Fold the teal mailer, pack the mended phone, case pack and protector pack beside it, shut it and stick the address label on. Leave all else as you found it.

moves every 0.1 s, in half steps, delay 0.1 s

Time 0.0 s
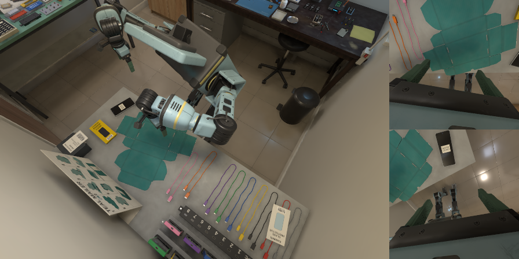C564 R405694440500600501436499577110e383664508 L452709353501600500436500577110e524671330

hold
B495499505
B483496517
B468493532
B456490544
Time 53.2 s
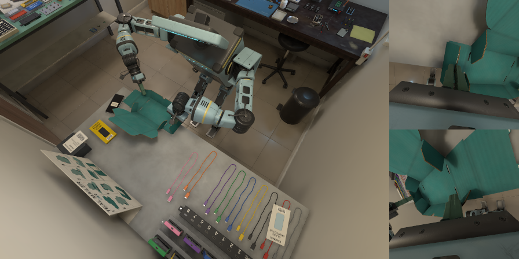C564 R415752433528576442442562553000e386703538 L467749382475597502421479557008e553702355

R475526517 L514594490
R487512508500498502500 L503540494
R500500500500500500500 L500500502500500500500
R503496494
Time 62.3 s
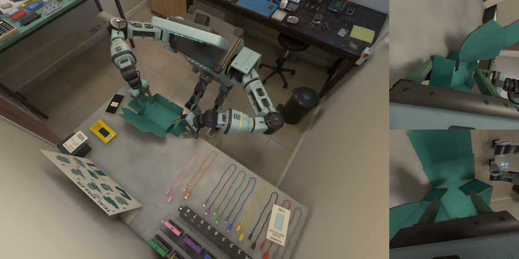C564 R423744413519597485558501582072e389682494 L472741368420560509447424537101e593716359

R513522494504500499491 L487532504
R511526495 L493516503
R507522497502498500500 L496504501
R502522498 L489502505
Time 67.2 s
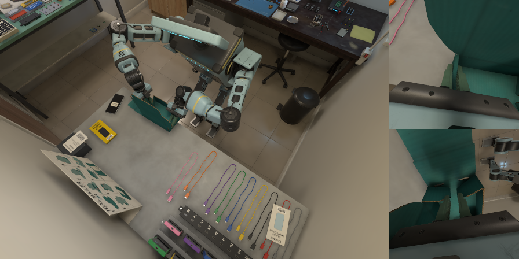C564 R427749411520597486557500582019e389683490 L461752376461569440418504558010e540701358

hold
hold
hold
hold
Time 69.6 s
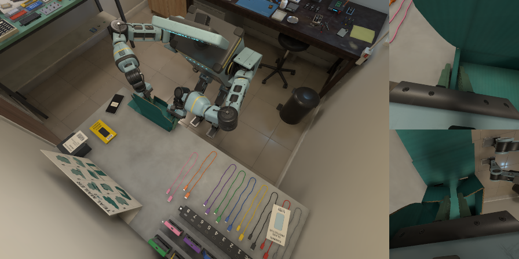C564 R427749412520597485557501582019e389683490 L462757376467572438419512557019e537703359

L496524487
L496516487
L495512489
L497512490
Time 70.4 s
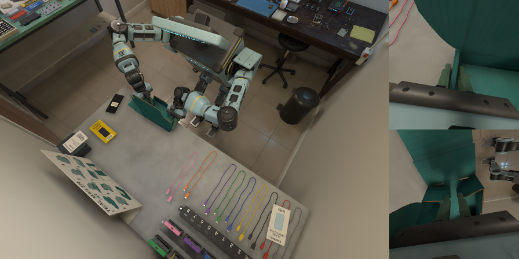C564 R427749411520597485557501582019e389683490 L462757376467571437419513557019e537703359

L499536490
hold
hold
L496524487492500503504
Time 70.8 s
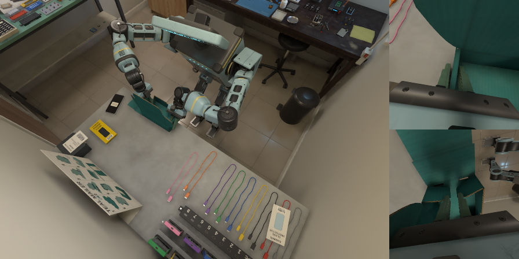C564 R427749412520597485557501582019e389683490 L462757376467571438419512557019e537703359

L495516489
L495508489
L497500492
L497494492495498505500
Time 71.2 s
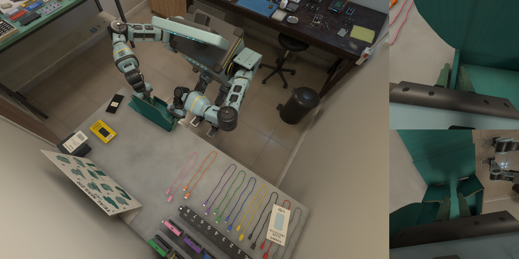C564 R427749411520597485557501582019e389683490 L462756376467571437419513557023e537702359

L497486495497500508500
L497480495497500506500
L496476497
hold
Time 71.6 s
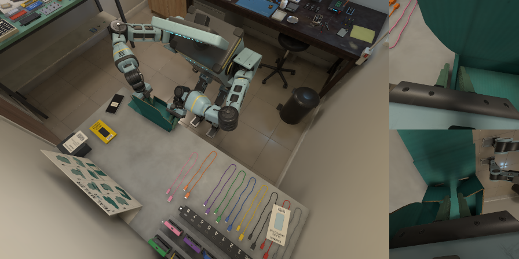C564 R427749411520597485557500582019e389683490 L462753375465569437418511557024e537701359

L500496500
hold
hold
L500512498498500498500
L500524498497500495500
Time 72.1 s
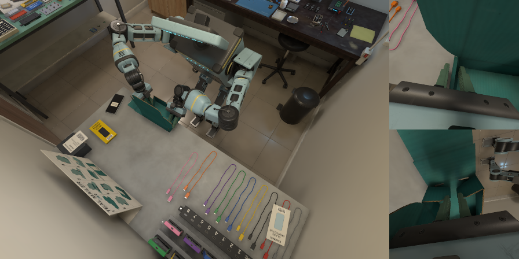C564 R427749411520597485557500582019e389683490 L461751375465569436418511557024e537700359

L500530498499500496500
L501528496
L503526496
L503530496
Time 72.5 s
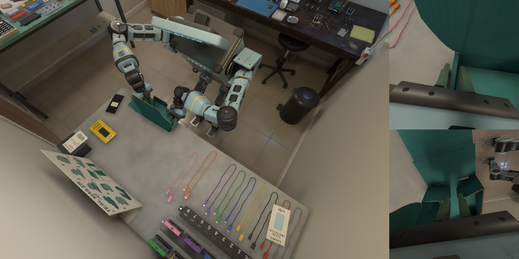C564 R427749411520597485557501582019e389683490 L462755375466569436419513557023e536702359

hold
L501526494498500500495
hold
hold
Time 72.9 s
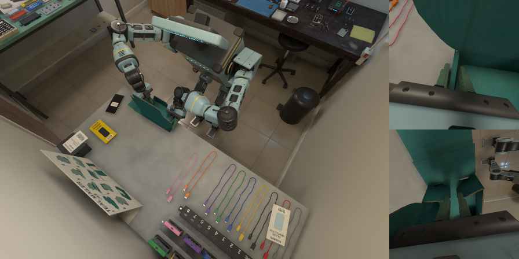C564 R427749411520597485557501582019e389683490 L462756376466570437419512557021e537703359

hold
L503524492492498499494
hold
L501524492494498499491
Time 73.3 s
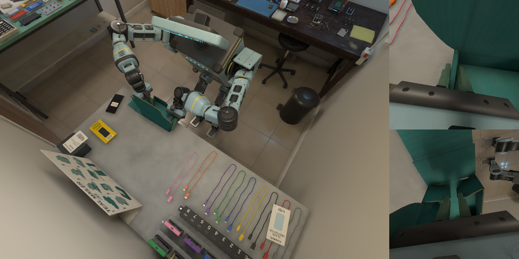C564 R427749411520597485557501582019e389683490 L462756376467571438419512557018e537703359

L501522492494500501500
hold
hold
L499522494492502499505
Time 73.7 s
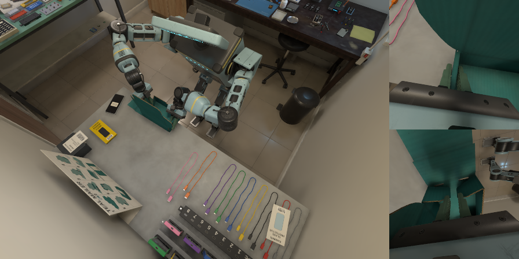C564 R427749411520597485557501582019e389683490 L462756376467571438418511556014e537703359

hold
L499522494
hold
hold
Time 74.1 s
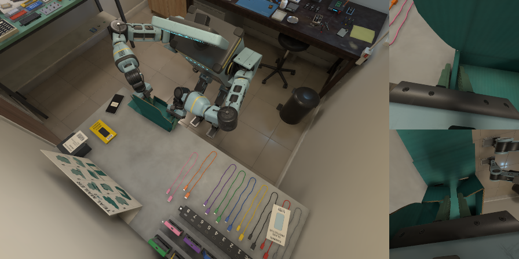C564 R427749411520597485557501582019e389683490 L462757376467571437419512557019e537703359

L499526492
L497532490
L497538490
L498540488
L496540485
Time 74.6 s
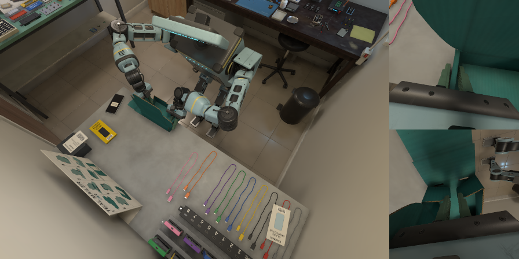C564 R427749412520597485557501582019e389683490 L462757376467571438419512557019e537703359

hold
L496538485
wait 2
L496538485490498503497
hold
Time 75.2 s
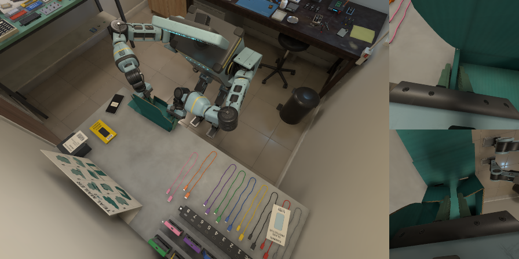C564 R427749412520597485557501582019e389683490 L462757376468572439419512557019e537703359

hold
L496536483490498503497
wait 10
L498526486488498502495
L498518488
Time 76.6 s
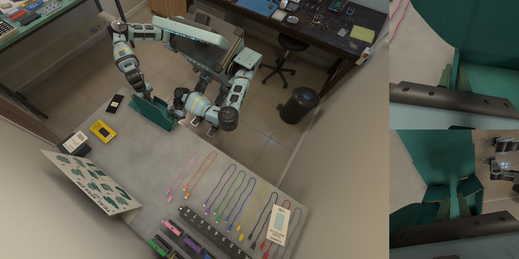C564 R427749412520597485557501582019e389683490 L462757376467572439419512558016e537703359

L497510490
L497502490490498503504
L497502490
L497504492490500501504
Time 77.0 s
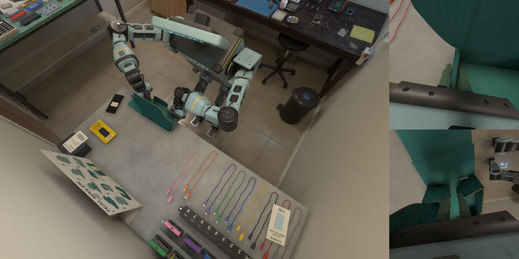C564 R427749412520597485557501582019e389683490 L462757376467572439419511557015e537703359

hold
hold
L497514490
L497522490
L498530488
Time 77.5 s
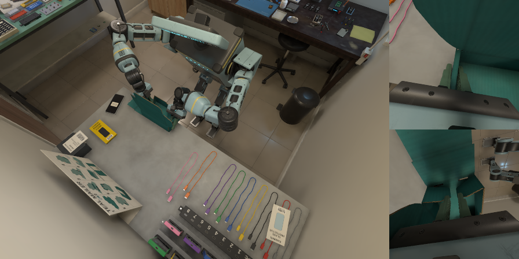C564 R427749412520597485557501582019e389683490 L462757376466571439419511557014e537703359

L498538486
L498540486
L498538486
hold
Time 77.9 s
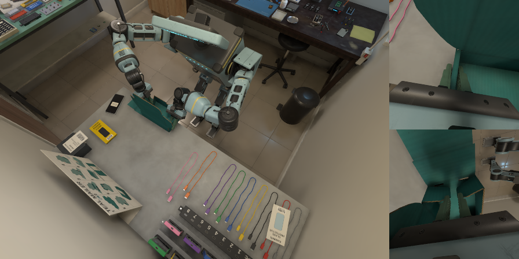C564 R427749411520597485557501582019e389683490 L462757376467572439419511557014e537703359

hold
L500528488488498500506
R498512500 L499518490
R498506500 L501508492
R498502500 L501500494
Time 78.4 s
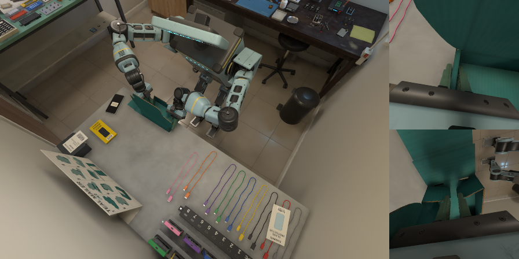C564 R427749411520597485557501582019e389683490 L462757376467572439419511557014e537703359

R498500500 L499500494
L499502494492500499506
R498504498
hold
L499514494
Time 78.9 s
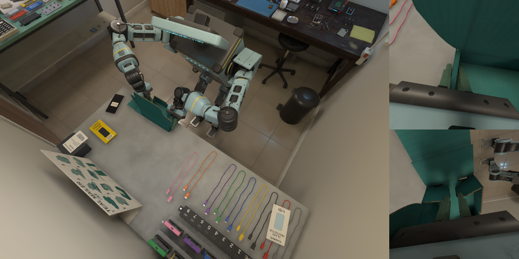C564 R427748412520597486557500582019e389683490 L462756376466570437419512557015e537703359

L499522492
L499534490
L498542488
L500542488
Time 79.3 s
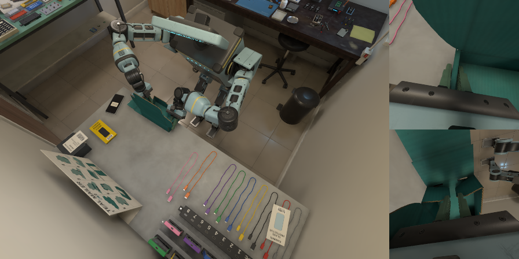C564 R427748412520597486557501582019e389683490 L462757375466571438419511557015e537703359

L500540488
hold
hold
L501526490
L501514492490498501510
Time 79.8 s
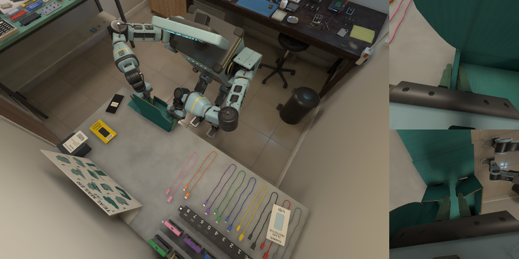C564 R427748412520597486557501582019e389683490 L461757375466572439419511558014e538703359

L501502494490498501505
L501494496
R498500498 L500496498
R498496500 L500498498
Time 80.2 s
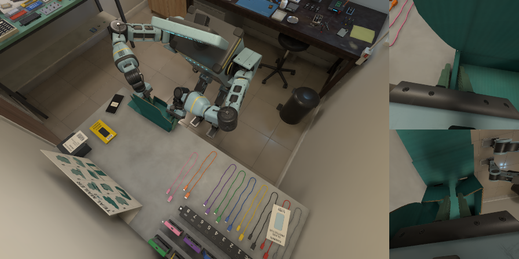C564 R427748412520597486557500582019e389683490 L462756375467570437419513557020e537702359

R498496500
hold
hold
L500502500498500500497
